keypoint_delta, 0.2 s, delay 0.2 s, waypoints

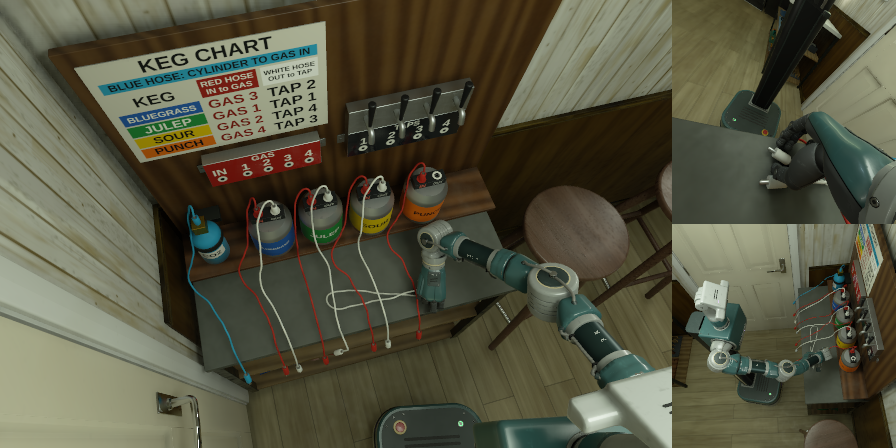R 286 1283 368, 11 99 -2, -9 -1 -100, 26, tips 15 26 124, 23 67 126, 7 67 124, -10 40 66, -21 39 60. Base. Camera 2057, 0 91 42, 100 0 0

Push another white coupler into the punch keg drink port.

R500504500498500474503500526t502526491i498485495m499489497r500500495l500500497 B500500500
